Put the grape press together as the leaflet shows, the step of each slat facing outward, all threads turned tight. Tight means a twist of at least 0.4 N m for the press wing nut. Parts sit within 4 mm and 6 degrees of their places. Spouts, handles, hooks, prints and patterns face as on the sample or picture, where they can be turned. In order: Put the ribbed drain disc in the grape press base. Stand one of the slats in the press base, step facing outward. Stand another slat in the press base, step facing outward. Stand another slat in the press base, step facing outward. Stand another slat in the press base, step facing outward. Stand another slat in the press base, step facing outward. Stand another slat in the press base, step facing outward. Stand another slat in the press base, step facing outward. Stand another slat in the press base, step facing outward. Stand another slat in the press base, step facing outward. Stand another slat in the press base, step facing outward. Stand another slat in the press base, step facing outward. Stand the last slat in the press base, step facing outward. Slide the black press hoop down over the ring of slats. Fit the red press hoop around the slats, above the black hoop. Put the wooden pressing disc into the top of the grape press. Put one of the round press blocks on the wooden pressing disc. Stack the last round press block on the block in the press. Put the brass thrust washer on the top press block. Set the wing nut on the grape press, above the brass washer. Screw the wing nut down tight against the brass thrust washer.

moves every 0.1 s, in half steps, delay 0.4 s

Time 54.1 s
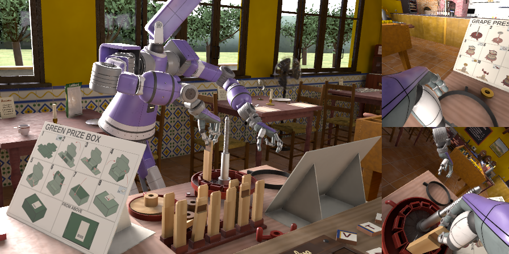C512 R521589607509599490582499558002t515538624i523555625m506555625r490534564e431527570 L596615681494582443401500511068t515495625i524412625m506412625r490459565e549541772

hold
R500502500
R500506500
R500510502
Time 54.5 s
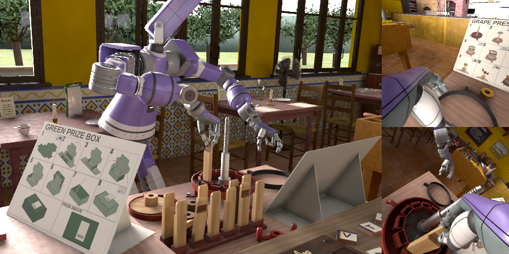C512 R521590607510599490581498559002t515538624i523555625m506555625r490534564e430527570 L596615681494582443401500511068t515495625i524412625m506412625r490459565e549541772

R500512502
R500520500
R500528500
R500530500
R500526500
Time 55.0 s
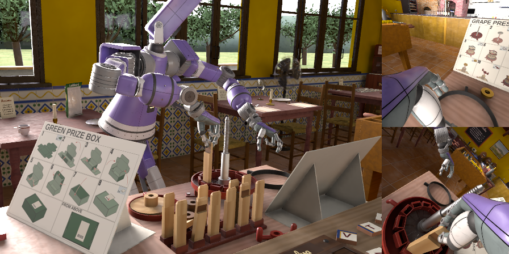C512 R521591607510599490581498559002t515538624i523555625m506555625r490534564e430528570 L596615681494582443401500511068t515495625i524412625m506412625r490459565e549541772

R500516500
hold
hold
Rt502522491i498489496m499489495
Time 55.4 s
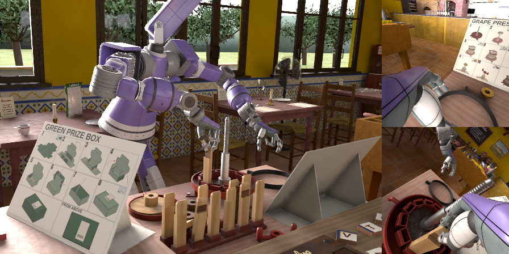C512 R521596607510599490581498559002t515538624i523555625m506555625r490534564e431530570 L596615681494582443401500511068t515495625i524412625m506412625r490459565e549541772

R500500500t500500501i500499500m500499500
Rt500499500i500501500m500501500
R500496500t500499500i500502500m501502500
R498482498t500499499i500502500
R497466496500502500500t500499499i500503499m500502499
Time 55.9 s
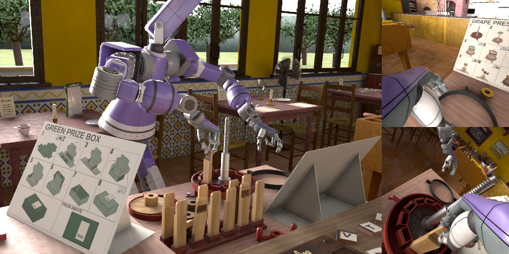C512 R521598607510599490581498559003t515537624i524555626m505555626r490534564e431531570 L596615681494582443401500511068t515495625i524412625m506412625r490459565e549541772

R487458482498514500500t500493499i500507499m500508499r500502501
R472462462496528501500t500490500i500511500m500512500r500504502
R462480445494540501500r500504502
R456498434494550501500r500503501
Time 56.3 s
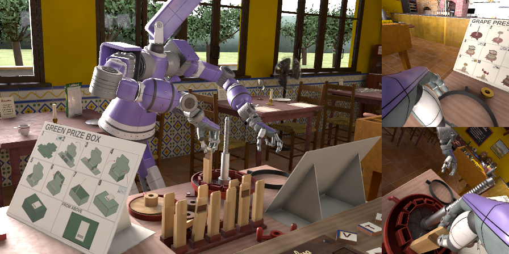C512 R521596607510599490581498558008t515534624i524558626m506557626r490534564e431531570 L596615681494582443401500511068t515495625i524412625m506412625r490459565e549541772

R461510429492552503500r500502501
R473510423492554503500e473496506
R489510421492552503500
R500510415492552503500
